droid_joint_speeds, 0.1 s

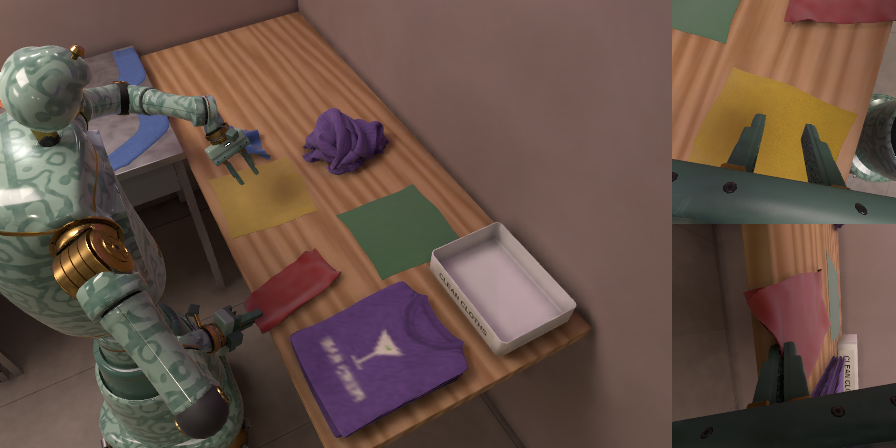R joints 33 58 -109 120 -42 -79 47, 308 -203 810, 88 28 -39, 37 13 92, 3. L joints 43 50 -50 121 86 -80 -6, 437 142 942, 27 -48 -84, -96 -14 -22, 38. Torso joints 357. Base. Camera 207 -928 1984, 27 59 -77, 89 -45 -3

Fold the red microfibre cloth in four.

[0.14, 0.12, 0.08, 0.42, 0.62, 0.07, -0.51, 1.00, 0.00, 0.00, 0.00, 0.00, 0.00, 0.00, 0.00, 0.65, 0.000, 0.000, 0.000, 0.00]
